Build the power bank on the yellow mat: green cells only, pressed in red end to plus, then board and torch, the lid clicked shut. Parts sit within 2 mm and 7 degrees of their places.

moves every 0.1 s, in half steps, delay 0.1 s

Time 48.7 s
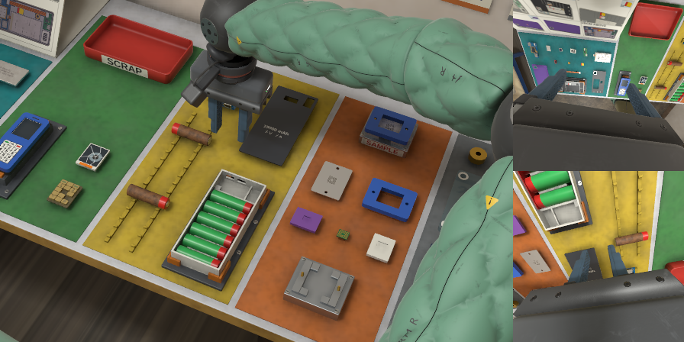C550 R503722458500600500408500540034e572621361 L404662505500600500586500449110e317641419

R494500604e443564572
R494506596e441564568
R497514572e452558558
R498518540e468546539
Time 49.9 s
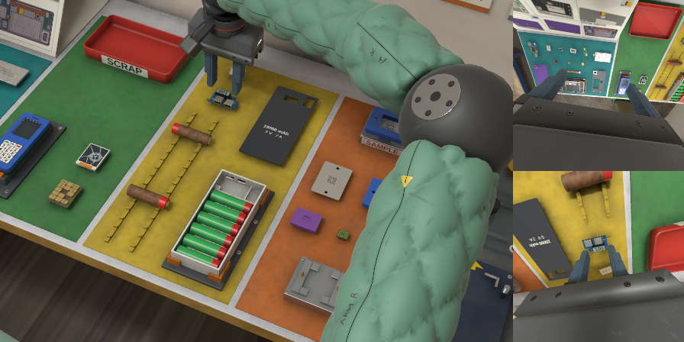C550 R500728486500600500408500540034e558636378 L404662504500600500586500449110e317640419

R500508496
hold
hold
R500496498
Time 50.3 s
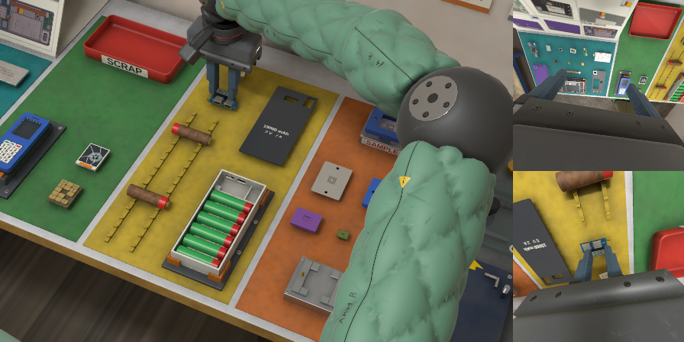C550 R500731486500600500408500540023e558637379 L404662504500600500586500449110e317640419

R500482498
R502466496500496500500
R503452482500474500500
R503452466500446502500
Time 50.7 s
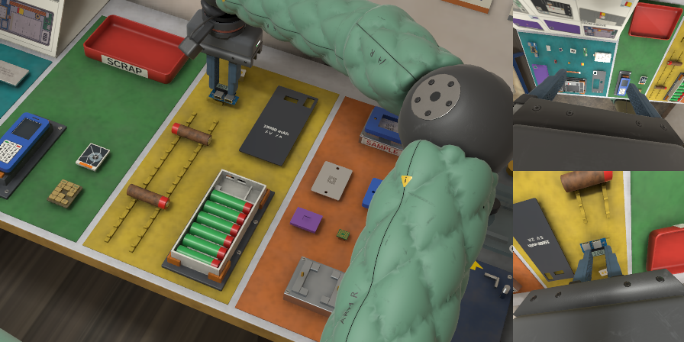C550 R500726486500600500407500537023e558636378 L404662505500600500586500449110e317640419

R506468454500424502500
R508488446500410500500e541518488
R506498444500404500500e538522490
R504496446500402500500e540526490
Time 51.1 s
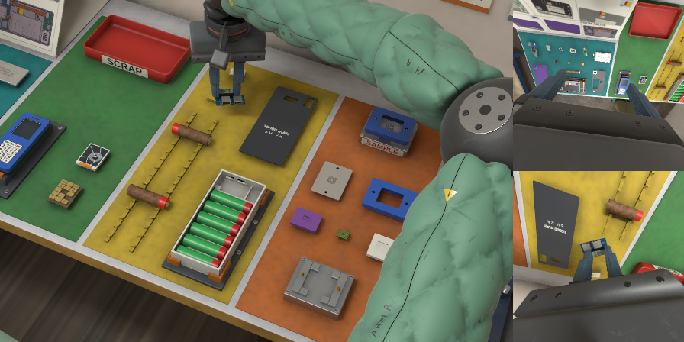C550 R501722476500600500402500480023e567634373 L404662504500600500586500449110e317640419

R506498444498402500500e542532490
R506498444498404500500e540532490
R506498444500404500500e540534490
R506496444500402500500e541532488
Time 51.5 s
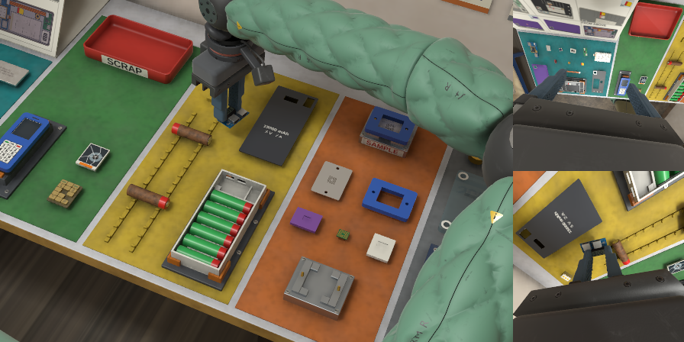C550 R502722465500600500441500419023e578638368 L404662504500600500586500449110e317641419

R506496444498404502500e536532490
R506498444498404500500e534534489
R506498444500402500500e535534487
R504496444500404500500e533532487
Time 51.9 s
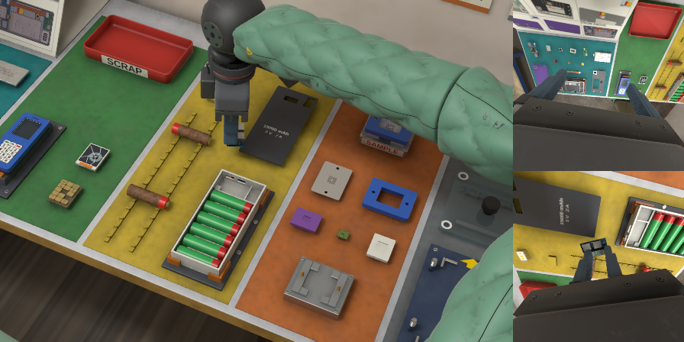C550 R503722453500600500510500400023e588642363 L404662504500600500586500449110e317641419

R506496444500404500500e533532487
R506498444498402500500e530536489
R506498444498406500500e529532487
R506500446500416500500e527528487
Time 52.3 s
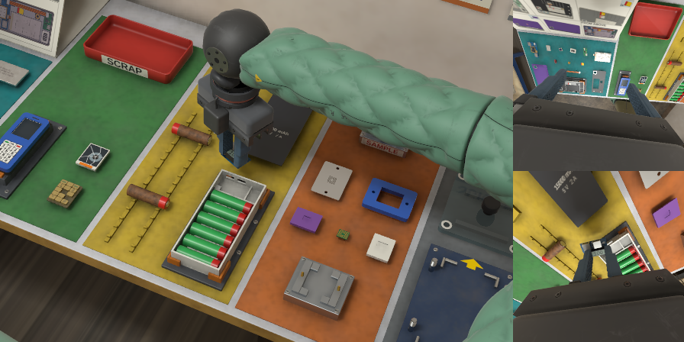C550 R505721442500600500573500431023e596647357 L404662504500600500586500449110e317641419

R506504452500444500500e523520487
R504508462498476500500
R503506478
hold
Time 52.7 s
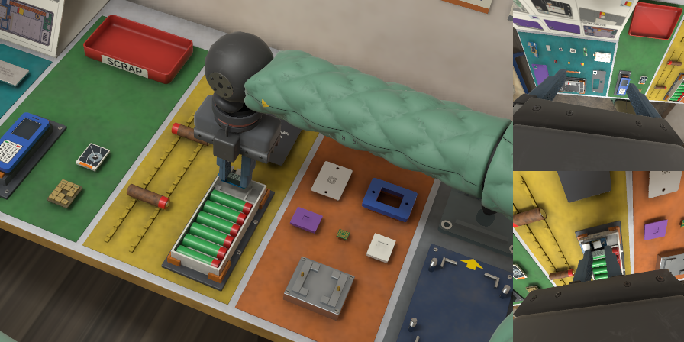C550 R506723433501600500592499460023e602650353 L404662504500600500586500449110e317641419

hold
R500508498502502502500
R500516498502504502500
R500518500
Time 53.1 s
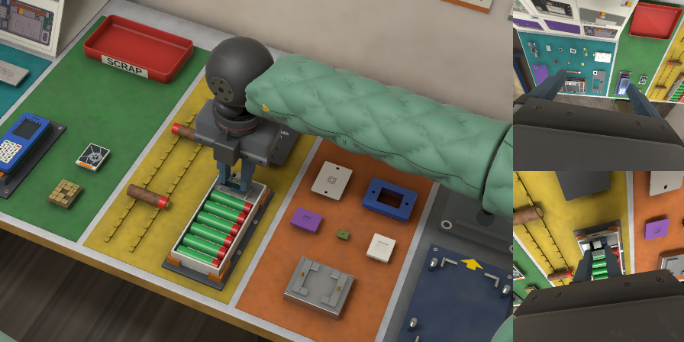C550 R506725433500600500591500459023e602651353 L404662504500600500586500449110e317641419

R498516502
R498514500
R500512498
hold
